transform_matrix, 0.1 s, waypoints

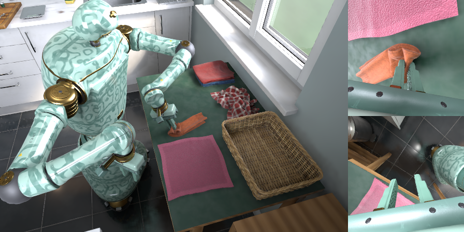R 413 -356 133, 1 0 -100, -99 16 -1, 36. L 450 -20 25, 38 5 -92, -92 -10 -39, 8. Base. Camera 689 -684 840, -23 65 -72, 95 31 -2
right matrix: -0.158 -0.987 0.012 0.413 -0.987 0.158 -0.005 -0.356 0.003 -0.013 -1.000 0.133; gripper: 0.036
left matrix: 0.110 -0.917 0.384 0.450 -0.994 -0.100 0.048 -0.020 -0.005 -0.386 -0.922 0.025; gripper: 0.008
base: 0.000 0.000 0.000

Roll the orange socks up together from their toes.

right matrix: -0.146 -0.989 0.006 0.413 -0.989 0.146 -0.005 -0.356 0.004 -0.006 -1.000 0.134
left matrix: 0.111 -0.958 0.266 0.405 -0.994 -0.106 0.031 -0.035 -0.002 -0.268 -0.963 0.032; gripper: 0.006
